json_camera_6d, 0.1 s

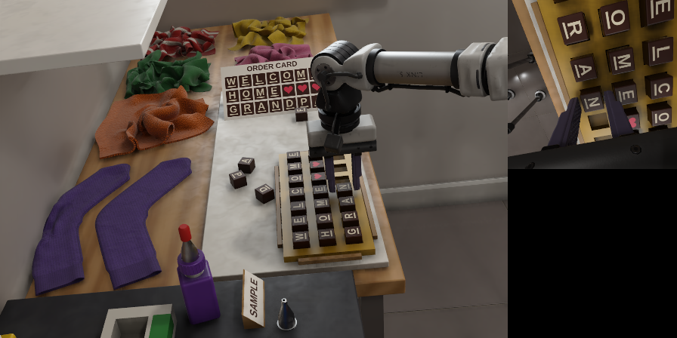R 159 25 1088, 13 83 54, -99 10 7, 31. Camera 671, -12 -83 -54
{"arm": {"position": [0.159, 0.025, 1.088], "rotation": [-0.005, 0.542, -0.840, -0.992, 0.104, 0.073], "gripper": 0.031}}

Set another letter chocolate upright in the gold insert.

{"arm": {"position": [0.149, 0.011, 1.082], "rotation": [-0.057, 0.547, -0.835, -0.990, 0.076, 0.117], "gripper": 0.034}}
